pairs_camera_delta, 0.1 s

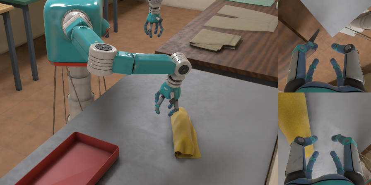R 101 66 1394, -22 79 57, -67 -55 50, 52, tips 0 -33 123, 33 0 123, 0 32 123, -33 0 123. L 81 -335 1986, -3 86 50, -41 45 -79, 52, tips 0 32 123, 33 0 123, 0 -33 123, -32 0 123. Base. Camera 849, 2 -86 -50

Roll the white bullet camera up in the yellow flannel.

R: position x=-18 y=+7 z=-11 rotation rx=+0.0 ry=+1.7 rz=+1.1 grip=+1 thumb thumb_x=+0 thumb_y=+0 thumb_z=+0 index index_x=+0 index_y=+0 index_z=+0 middle middle_x=+0 middle_y=+0 middle_z=+0 ring ring_x=+0 ring_y=+0 ring_z=+1 | L: position x=+1 y=-1 z=+1 grip=-1 thumb thumb_x=+0 thumb_y=+0 thumb_z=+0 index index_x=+0 index_y=+0 index_z=+0 middle middle_x=+0 middle_y=+1 middle_z=+0 ring ring_x=+0 ring_y=+0 ring_z=+0 | base forward=+1 left=-1 turn_left=+1.4
